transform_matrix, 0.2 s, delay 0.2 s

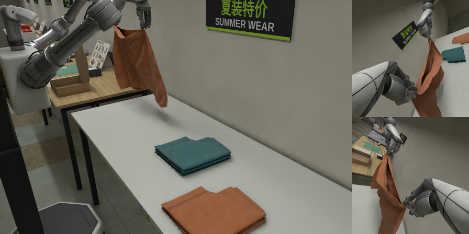R 667 -136 1396, 10 10 -99, 66 74 14, 0, tips 21 60 129, 31 62 138, 5 46 130, -11 49 129. L 666 215 1396, 10 -10 -99, -64 76 -14, 0, tips 17 -40 135, 26 -53 135, 9 -55 136, -11 -51 132. Base. Camera -158 -1598 1587, 52 75 -40, 81 -58 -4
right matrix: -0.743 0.662 0.098 0.667 0.669 0.736 0.101 -0.136 -0.005 0.140 -0.990 1.396; gripper: 0.000; thumb: 0.021 0.060 0.129; index: 0.031 0.062 0.138; middle: 0.005 0.046 0.130; ring: -0.011 0.049 0.129
left matrix: -0.765 -0.637 0.098 0.666 -0.644 0.758 -0.102 0.215 -0.009 -0.142 -0.990 1.396; gripper: 0.000; thumb: 0.017 -0.040 0.135; index: 0.026 -0.053 0.135; middle: 0.009 -0.055 0.136; ring: -0.011 -0.051 0.132
base: 0.000 0.000 0.000

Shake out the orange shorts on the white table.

right matrix: -0.743 0.662 0.094 0.668 0.669 0.736 0.103 -0.138 -0.001 0.139 -0.990 1.394; thumb: 0.022 0.079 0.117; index: 0.019 0.031 0.125; middle: 0.005 0.045 0.130
left matrix: -0.766 -0.636 0.093 0.667 -0.643 0.759 -0.104 0.214 -0.005 -0.139 -0.990 1.395; thumb: 0.021 -0.080 0.115; index: 0.018 -0.032 0.125; middle: 0.006 -0.042 0.129; ring: -0.011 -0.052 0.132
